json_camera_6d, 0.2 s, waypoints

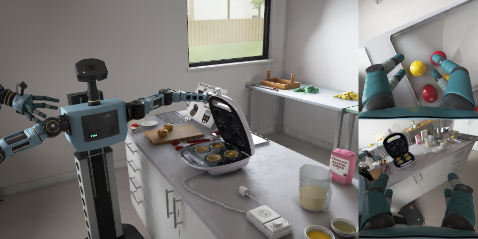R -530 -33 1161, 93 33 18, -1 50 -87, 112, tips 19 -66 131, 19 66 131, -19 66 131, -19 -66 131. L 338 29 1966, 57 79 24, -1 30 -96, 53, tips 19 35 131, 19 -35 131, -19 -35 131, -19 35 131. Base. Camera 700, -5 -95 -30
{"right": {"position": [-0.530, -0.033, 1.161], "rotation": [0.375, -0.801, -0.467, -0.009, 0.501, -0.866], "gripper": 0.112, "thumb": [0.019, -0.066, 0.131], "index": [0.019, 0.066, 0.131], "middle": [-0.019, 0.066, 0.131], "ring": [-0.019, -0.066, 0.131]}, "left": {"position": [0.338, 0.029, 1.966], "rotation": [0.822, -0.541, -0.178, -0.013, 0.295, -0.955], "gripper": 0.053, "thumb": [0.019, 0.035, 0.131], "index": [0.019, -0.035, 0.131], "middle": [-0.019, -0.035, 0.131], "ring": [-0.019, 0.035, 0.131]}, "base": [0.000, 0.000, 0.000]}

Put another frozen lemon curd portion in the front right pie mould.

{"right": {"position": [-0.530, -0.033, 1.161], "rotation": [0.374, -0.801, -0.468, -0.010, 0.501, -0.865], "gripper": 0.112, "thumb": [0.019, -0.066, 0.131], "index": [0.019, 0.066, 0.131], "middle": [-0.019, 0.066, 0.131], "ring": [-0.019, -0.066, 0.131]}, "left": {"position": [0.344, 0.047, 1.972], "rotation": [0.822, -0.541, -0.179, -0.013, 0.297, -0.955], "gripper": 0.054, "thumb": [0.019, 0.035, 0.131], "index": [0.019, -0.035, 0.131], "middle": [-0.019, -0.036, 0.131], "ring": [-0.019, 0.036, 0.131]}, "base": [0.000, 0.000, 0.000]}
